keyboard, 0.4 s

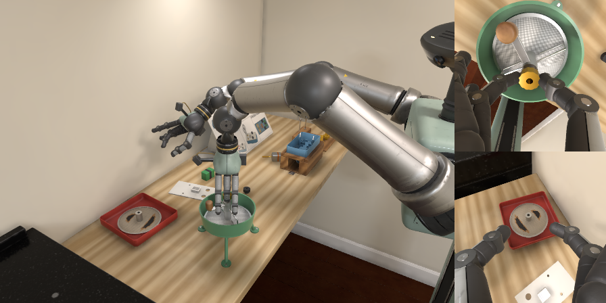R -194 532 1031, -67 58 -47, -59 -4 80, 50, tips 0 -35 145, 23 102 129, 0 33 146, -23 103 129. L -4 592 849, -1 100 -1, 3 1 100, 19, tips 0 19 144, 23 -78 145, 0 -18 146, -23 -77 145. Camera 771, 0 47 88, 100 1 0

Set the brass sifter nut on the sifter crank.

L> d1 s1 e47 x15
